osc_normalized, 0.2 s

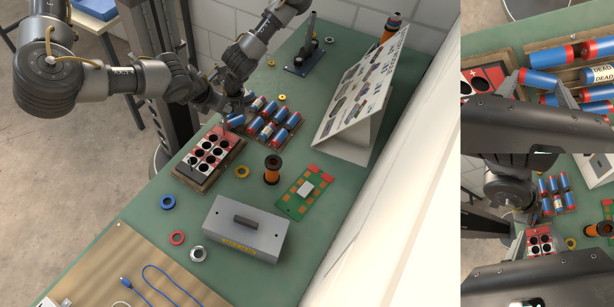R 380 -104 1013, -9 56 -83, 99 17 0, 46. L 341 -13 836, -1 0 -100, 26 97 0, 69. Base. Camera 894 -529 1708, -43 38 -82, 70 71 -4

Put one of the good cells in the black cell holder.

[0.000, 0.000, 0.000, 0.000, 0.000, 0.000, 0.17, 0.011, 0.009, 0.069, 0.003, 0.002, 0.040, -0.08, 0.000, 0.000, 0.000]
